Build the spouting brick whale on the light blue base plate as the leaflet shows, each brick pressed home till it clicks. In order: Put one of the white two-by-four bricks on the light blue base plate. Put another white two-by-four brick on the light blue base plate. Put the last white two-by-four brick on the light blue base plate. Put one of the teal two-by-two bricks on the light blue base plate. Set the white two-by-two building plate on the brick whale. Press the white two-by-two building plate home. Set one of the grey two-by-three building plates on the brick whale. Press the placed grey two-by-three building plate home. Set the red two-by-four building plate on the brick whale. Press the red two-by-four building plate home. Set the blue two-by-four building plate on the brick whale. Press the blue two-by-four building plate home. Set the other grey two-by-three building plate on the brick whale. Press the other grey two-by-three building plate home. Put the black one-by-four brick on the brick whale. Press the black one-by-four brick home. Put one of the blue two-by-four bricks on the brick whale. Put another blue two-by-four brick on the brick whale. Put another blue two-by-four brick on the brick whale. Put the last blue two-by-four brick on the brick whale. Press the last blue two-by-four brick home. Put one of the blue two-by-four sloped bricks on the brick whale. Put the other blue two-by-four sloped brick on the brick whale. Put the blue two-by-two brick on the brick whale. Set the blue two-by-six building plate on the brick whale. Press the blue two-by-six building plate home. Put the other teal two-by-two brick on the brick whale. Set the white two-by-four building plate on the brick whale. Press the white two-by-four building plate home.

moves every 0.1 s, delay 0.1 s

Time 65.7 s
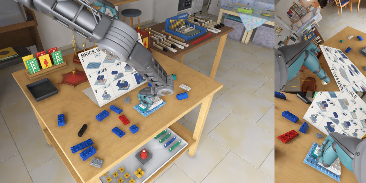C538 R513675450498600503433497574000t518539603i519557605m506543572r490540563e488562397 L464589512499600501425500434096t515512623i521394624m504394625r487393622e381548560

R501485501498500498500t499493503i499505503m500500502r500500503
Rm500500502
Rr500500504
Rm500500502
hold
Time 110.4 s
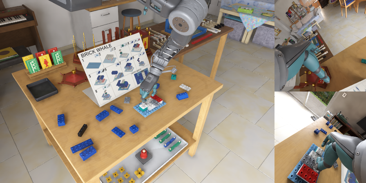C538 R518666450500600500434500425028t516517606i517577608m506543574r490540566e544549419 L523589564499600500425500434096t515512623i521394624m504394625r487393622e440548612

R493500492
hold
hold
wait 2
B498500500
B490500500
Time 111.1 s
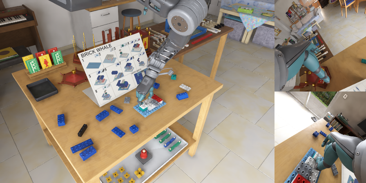C538 R514666446500600500435500424028t516517607i517577608m506543574r490540566e543548417 L523589564499600501425500434096t515512623i521394624m504394625r487393622e440548612

B476500500
B461500500
B448500499
B439500499
B435500499
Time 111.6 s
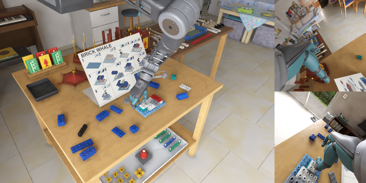C538 R504666438499600500435500424028t516517607i517577608m506543574r490540566e533548408 L513589555499600501425500434096t515512623i521394624m504394625r487393622e430548604

B435500499
B440500499
R501500500 B449500500
B462500500
B478500500
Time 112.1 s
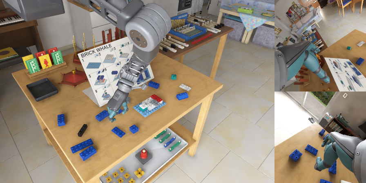C538 R480666416499600500435500424028t516517607i517577608m506543574r490540566e510548388 L490589534499600500425500434096t515512623i521394624m504394625r487393622e408548583

R502500502
hold
hold
hold
hold
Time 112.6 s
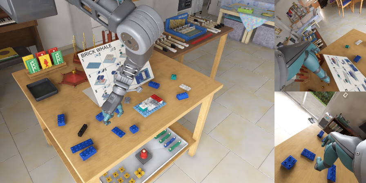C538 R477666413500600500435500424028t516517607i517577608m506543574r490540566e505548384 L486589531499600501425500434096t515512623i521394624m504394625r487393622e404548580

hold
hold
R500508500
R500516500
R499521501
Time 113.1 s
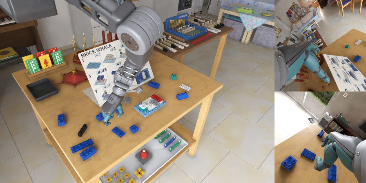C538 R477668413500600500435500424028t516517607i517577608m506543574r490540566e505548384 L486589531499600501425500434096t515512623i521394624m504394625r487393622e404548580

R499521501
R500518501500499499500
R500513500
R500507500
hold
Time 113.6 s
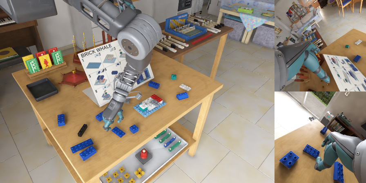C538 R477677413500600500435500424028t516517607i517577608m506543574r490540566e505555389 L486589531499600501425500434096t515512623i521394624m504394625r487393622e404548580

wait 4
R501499501
hold
hold
hold
R499508499
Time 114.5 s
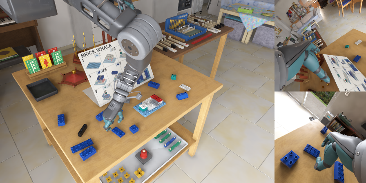C538 R477677414500600500435500424028t516517607i517577608m506543574r490540566e505555389 L486589531499600501425500434096t515512623i521394624m504394625r487393622e404548580

R499515499
R499518500
R500514500
R500510500
R500506499
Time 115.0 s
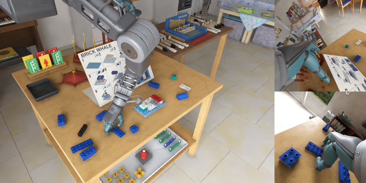C538 R477683413500600500435500424028t516517607i517577608m506543574r490540566e504559392 L486589531499600501425500434096t515512623i521394624m504394625r487393622e404548580

hold
Ri499500500
hold
hold
Rt501505500i501495501
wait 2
Ri500496501
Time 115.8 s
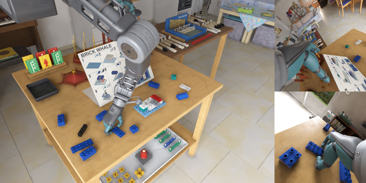C538 R477684413500600500435500424023t516521606i517573607m506543574r490540566e504560393 L486589531499600501425500434096t515512623i521394624m504394625r487393622e404548580

Ri500496501
Rt500498500i500496500
Rt500496500i501495501
hold
Ri501496501
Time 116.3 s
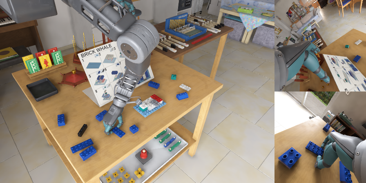C538 R477684413500600500435500424020t517521606i517568607m506543574r490540566e504560393 L486589531499600501425500434096t515512623i521394624m504394625r487393622e404548580

Ri500496501
Ri500496500
Ri500498500
Rt500502500r500500499
Rt500504500i500498499m500500497r500500497
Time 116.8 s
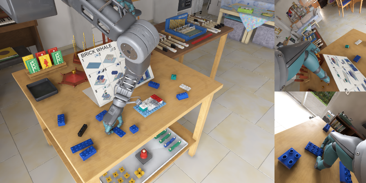C538 R477684413500600500435500424019t516519606i518563607m506543574r490540566e504560393 L486589531499600501425500434096t515512623i521394624m504394625r487393622e404548580

hold
Rt500503499i500496499m500500497r500500497
R500500501i501495499m500500497r500500497
R500497501
R500492500m500500497r500500497
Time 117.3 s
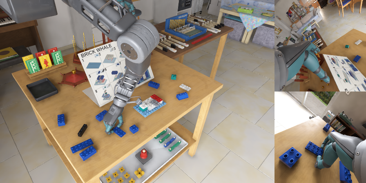C538 R477684413500600500435500424017t517522606i518564608m506543570r490540561e504560393 L486589531499600501425500434096t515512623i521394624m504394625r487393622e404548580

R500486500
R501479502500501500500m500500497r500501498
R503473507500502499500
R506473514500504498500
R509478523500506496500m500501498r500501499
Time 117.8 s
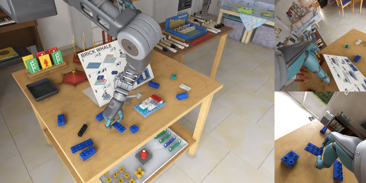C538 R477674415501600500434501425017t517522606i518564608m506544566r490541558e505555389 L486589531499600501425500434096t515512623i521394624m504394625r487393622e404548580

R511485530500508495500
R511490533500508495500
R511493530500506496500e506502514
R509495524e506502513
R507497516500501499500e504501509
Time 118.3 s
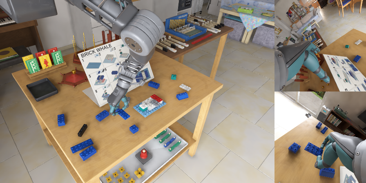C538 R483668429509600500426506433018t517522606i518564608m506544564r490542558e507553391 L486589531499600501425500434096t515512623i521394624m504394625r487393622e404548580

hold
R500500502
hold
R500500500
B502500500
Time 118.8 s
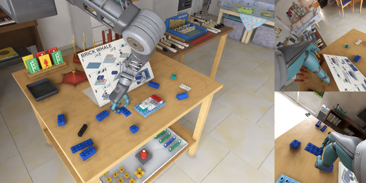C538 R484667432509600500426506433018t517522606i518564608m506544564r490542558e508553394 L486589531499600501425500434096t515512623i521394624m504394625r487393622e404548580

B509500500
B523500500
B538500500
B552500500
B560500500
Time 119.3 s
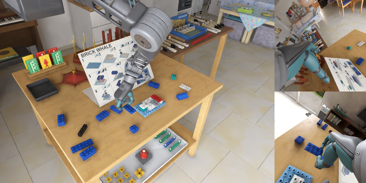C538 R492667438509600500426507433018t517522606i518564608m506544564r490542558e514553399 L493589537499600501425500434096t515512623i521394624m504394625r487393622e409548585

B562500500
B557500500
B547500500
B533500500
B516500500
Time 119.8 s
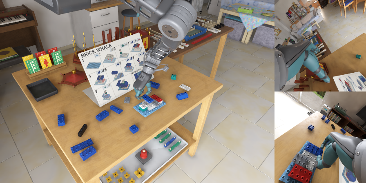C538 R513667457509600500426507433018t517522606i518564608m506544564r490542558e535553418 L515589556499600501425500434096t515512623i521394624m504394625r487393622e431548603

hold
hold
hold
hold
hold
